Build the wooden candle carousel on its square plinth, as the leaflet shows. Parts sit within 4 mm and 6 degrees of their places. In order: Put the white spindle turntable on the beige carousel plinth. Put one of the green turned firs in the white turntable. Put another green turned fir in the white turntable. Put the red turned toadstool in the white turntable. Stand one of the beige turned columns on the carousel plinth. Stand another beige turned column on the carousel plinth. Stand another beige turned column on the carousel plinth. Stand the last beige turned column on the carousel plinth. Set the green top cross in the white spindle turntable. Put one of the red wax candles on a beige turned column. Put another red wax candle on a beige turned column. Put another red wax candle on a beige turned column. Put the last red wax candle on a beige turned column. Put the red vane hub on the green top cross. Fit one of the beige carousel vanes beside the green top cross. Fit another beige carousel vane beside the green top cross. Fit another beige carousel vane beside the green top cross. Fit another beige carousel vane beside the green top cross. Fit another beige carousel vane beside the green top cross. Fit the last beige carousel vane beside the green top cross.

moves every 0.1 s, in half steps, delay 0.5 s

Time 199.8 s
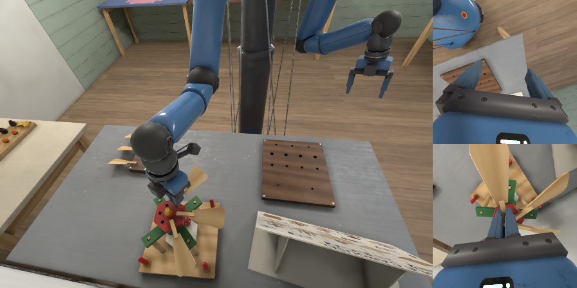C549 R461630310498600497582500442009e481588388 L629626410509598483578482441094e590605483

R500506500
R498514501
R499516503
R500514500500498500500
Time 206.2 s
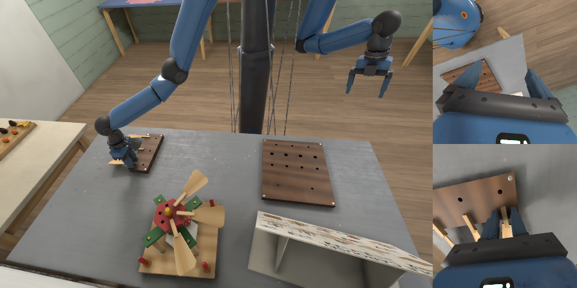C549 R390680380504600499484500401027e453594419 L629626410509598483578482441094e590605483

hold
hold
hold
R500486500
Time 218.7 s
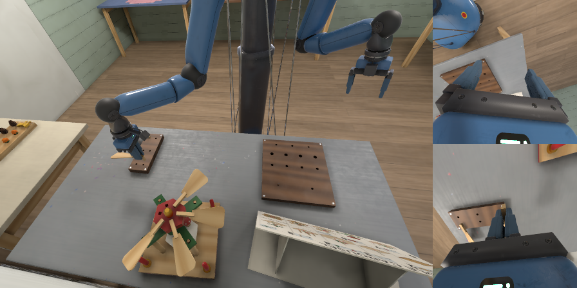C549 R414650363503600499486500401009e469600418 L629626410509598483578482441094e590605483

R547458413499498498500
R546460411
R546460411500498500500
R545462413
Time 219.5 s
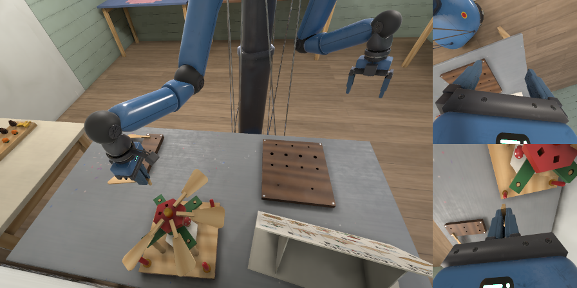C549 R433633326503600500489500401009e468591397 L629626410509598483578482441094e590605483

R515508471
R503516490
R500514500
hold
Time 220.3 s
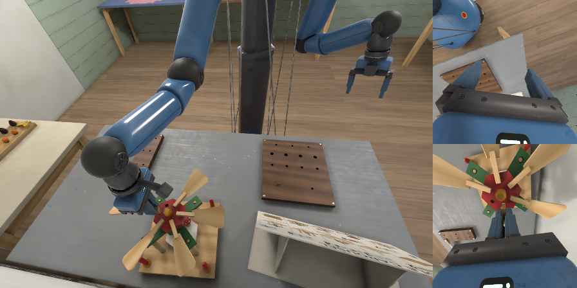C549 R446629303504600500491500400009e471576378 L629626410509598483578482441094e590605483

R499506503
R500508500
R500510500
R500508500
hold
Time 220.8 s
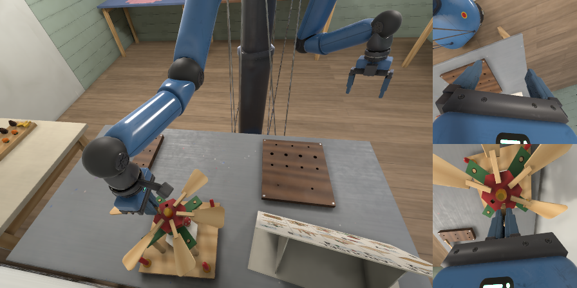C549 R446629303504600500491500400009e471576378 L629626410509598483578482441094e590605483

hold
R500500500
hold
R500500500
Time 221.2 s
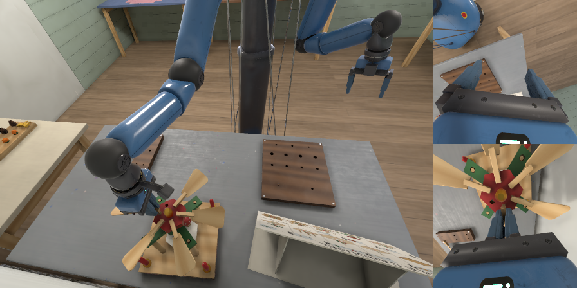C549 R445631303504600499491499400009e471577379 L629626410509598483578482441094e590605483

R500506500
R501514502
R501518502
R500516500500498500500
R500508500
R500502500
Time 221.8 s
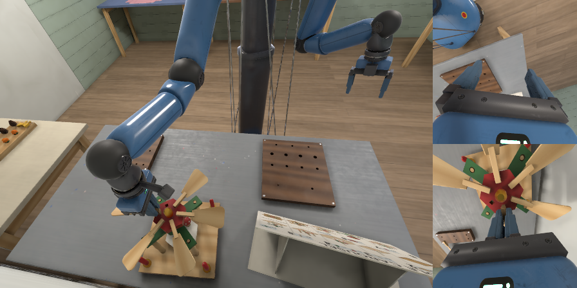C549 R445632303504600499491499400009e471577379 L629626410509598483578482441094e590605483

hold
hold
R500502500500500500510
R500502500500500500508
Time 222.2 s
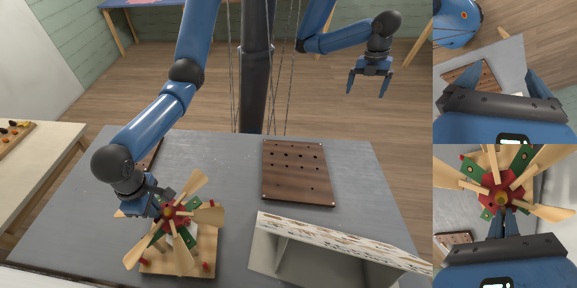C549 R445635304504600499491500400009e471577379 L629626410509598483578482441094e590605483

hold
hold
hold
hold
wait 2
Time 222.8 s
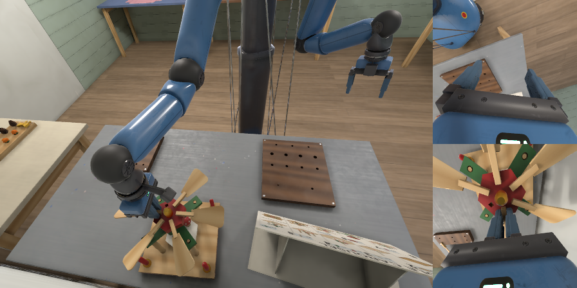C549 R445635304504600499492499400018e471577379 L629626410509598483578482441094e590605483

R500484500
R498474505
R489478528
R479488554500502500500
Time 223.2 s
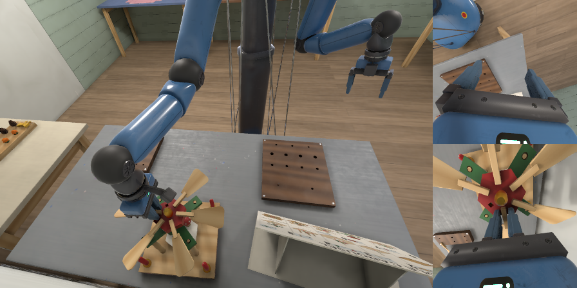C549 R445635304504600499492499400017e471577379 L629626410509598483578482441094e590605483

R469500578
R464512592500502500510
R461520597
R461522597502502499500
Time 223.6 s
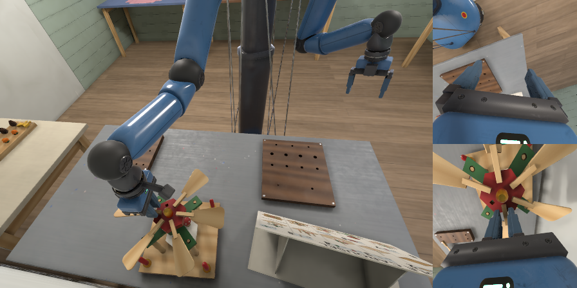C549 R445632304503600499492499400017e471577379 L629626410509598483578482441094e590605483

R461524597
R463526597503502501500
R462526595
R460526595500502500500
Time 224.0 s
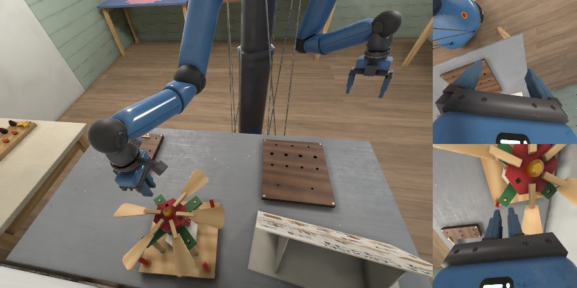C549 R438633322503600498490499401018e470587391 L629626410509598483578482441094e590605483

R461526597
R463526597
R462528595503502501500
R462530593
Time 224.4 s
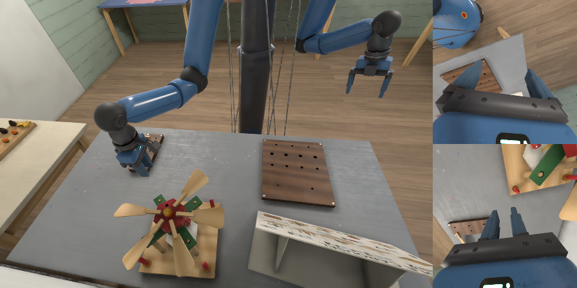C549 R429638343503600499489499401027e471596406 L629626410509598483578482441094e590605483

R464530592
R462530595500502500500
R462530595
R462532595
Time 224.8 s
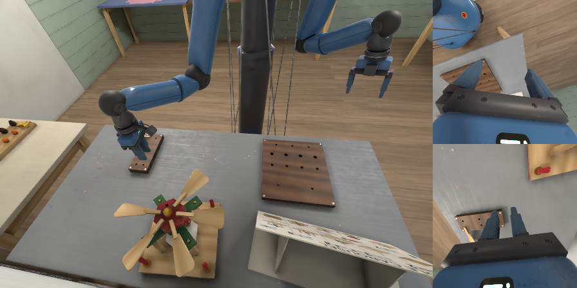C549 R420644364504600498488499401027e472602419 L629626410509598483578482441094e590605483

R462534595503502501500
R464534592
R463536590501502502500
R466538587
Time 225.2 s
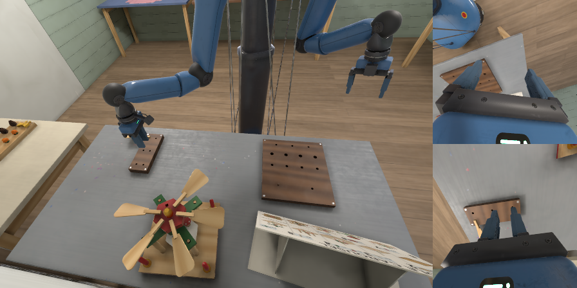C549 R410651387504600498486499401027e475605431 L629626410509598483578482441094e590605483

R473542572502502499500
R480544550
R488540526503502501500
R496532506
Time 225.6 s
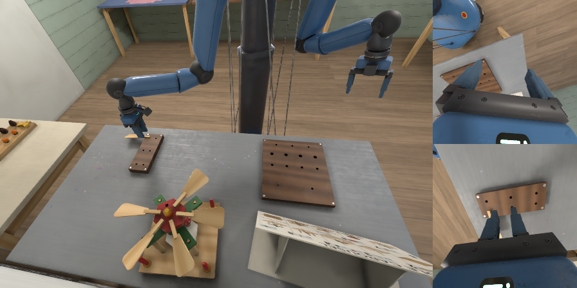C549 R402659408503600499485499401027e475605436 L629626410509598483578482441094e590605483

R499518498
hold
hold
hold
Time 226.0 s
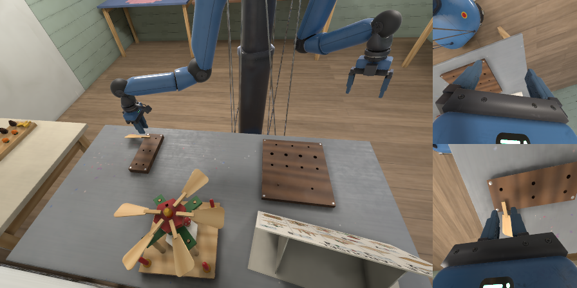C549 R397668419504600499484500401027e473605438 L629626410509598483578482441094e590605483

R500508500498500501500
R500518500
R500528500
R498532501
R498528501
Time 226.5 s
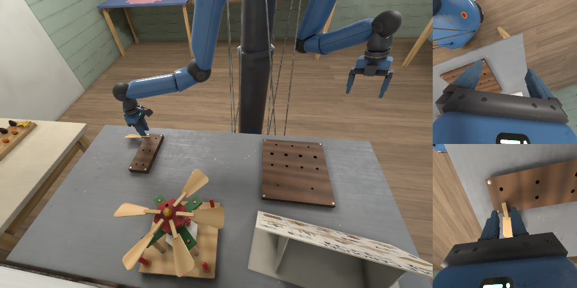C549 R397671419503600500484500401027e473605438 L629626410509598483578482441094e590605483

R500522500
R500512500
hold
hold
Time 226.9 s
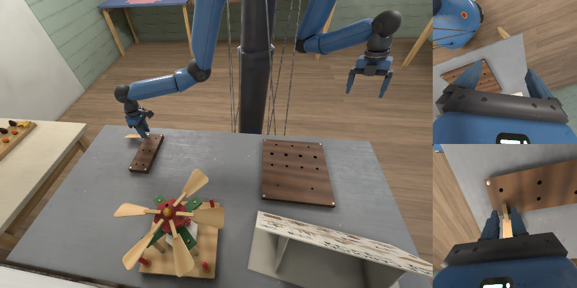C549 R397675419503600499484500401027e472605438 L629626410509598483578482441094e590605483

R502500499500500500473
hold
hold
hold
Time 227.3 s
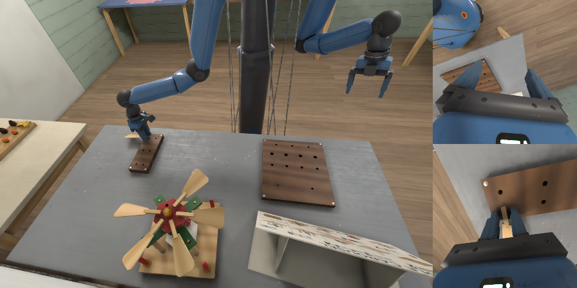C549 R397680419503600499484500401027e471604438 L629626410509598483578482441094e590605483

hold
R501498502
hold
hold
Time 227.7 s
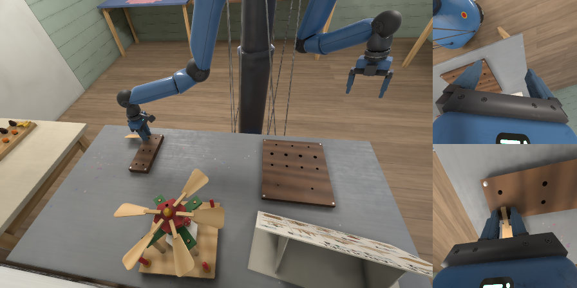C549 R397680419503600499484500401027e471604438 L629626410509598483578482441094e590605483

hold
hold
R500488500
R500476500
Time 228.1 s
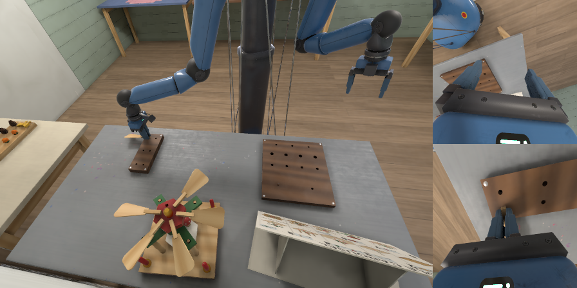C549 R397680419503600499484500401009e471604438 L629626410509598483578482441094e590605483

R501468497500502500500
R504464492500504500500
R512462474500510500500
R521462454499518498500
R531458433499524498500
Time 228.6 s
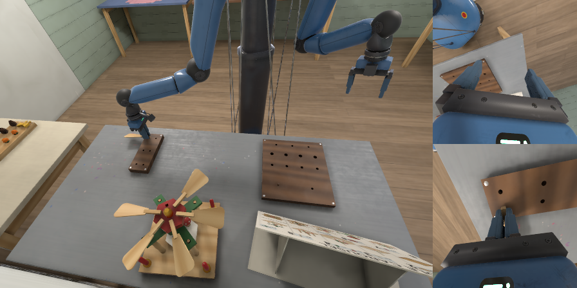C549 R397677419503600499484500401009e472604438 L629626410509598483578482441094e590605483

R538454422500526500500
R542454416500524500500
R542454412499522498500
R542456412499520498500
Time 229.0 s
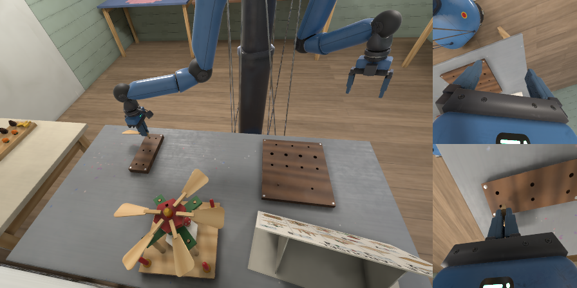C549 R399670415503600499478500402009e474605437 L629626410509598483578482441094e590605483

R542458412497520499500
R542458410497518499500
R542458410500518500500
R543458409500518500500
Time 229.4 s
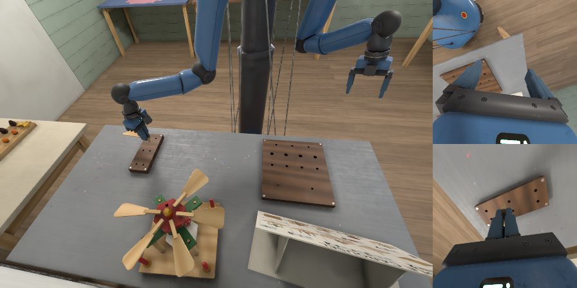C549 R408660398502600499460500408009e477606435 L629626410509598483578482441094e590605483

R543460409499518498500
R543462409499518498500
R542462410499516498500
R542460410497516499500
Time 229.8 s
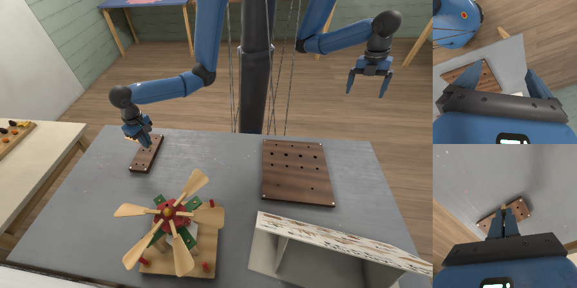C549 R418650377502600498445500416009e477605428 L629626410509598483578482441094e590605483

R544462411498518501500
R543464409500520500500
R543464409499520498500
R543464409499520498500
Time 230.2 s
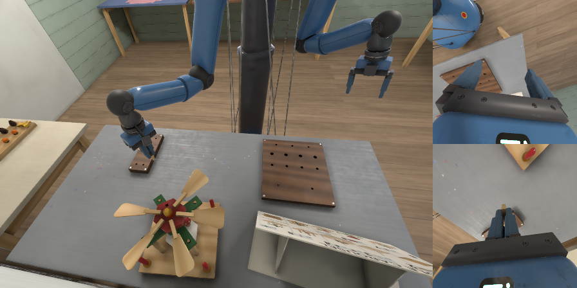C549 R428641357502600498435500424009e475602418 L629626410509598483578482441094e590605483

R543466409500522500500
R542470412498526501500
R539476420498526501500
R532486435500524500500
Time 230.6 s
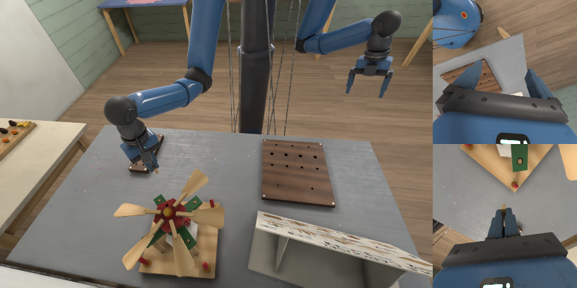C549 R437634339502600498425500433009e474598409 L629626410509598483578482441094e590605483

R523496453500520500500
R512510474497512499500
R502518495
R498514501
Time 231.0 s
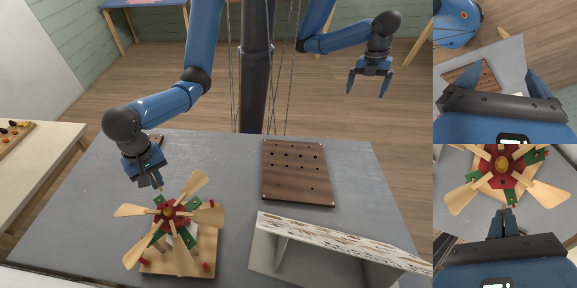C549 R447627320502600497415500448009e474591394 L629626410509598483578482441094e590605483

hold
hold
hold
R503500501501500502500
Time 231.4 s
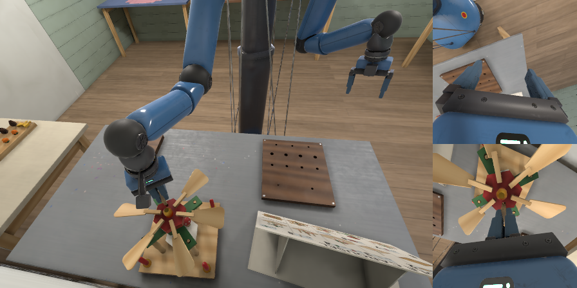C549 R451628311502600497409500459009e475586387 L629627410509598483578482441094e590605483

R503502501501502502500
R501506502
R500508500
R500508500
R500508500
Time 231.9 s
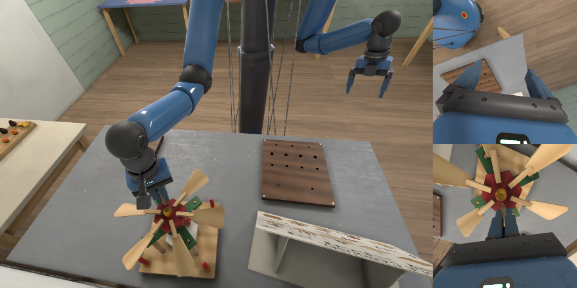C549 R451629311502600497409500459009e475586387 L629626410509598483578482441094e590605483

hold
hold
hold
R500508500
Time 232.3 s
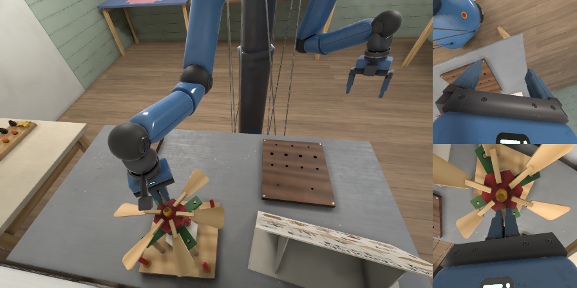C549 R451630311501600497409500459009e476586388 L629626410509598483578482441094e590605483

R498516501498498501500
R498518501498496501500
R500514500
R500508500500498500500
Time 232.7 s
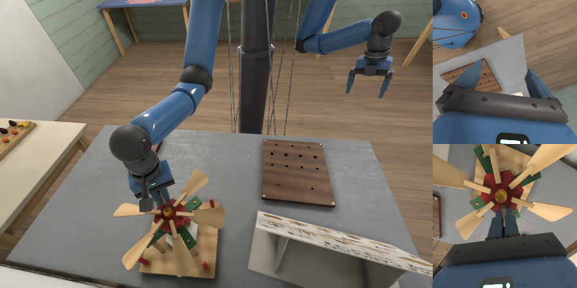C549 R451631311501600497409500459009e476586388 L629626410509598483578482441094e590605483

hold
hold
R500500500500500500510
R500500500500500500508
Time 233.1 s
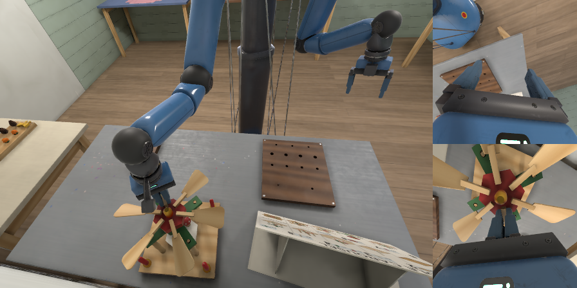C549 R451634311501600496409499458009e476587388 L629626410509598483578482441094e590605483

hold
hold
hold
hold
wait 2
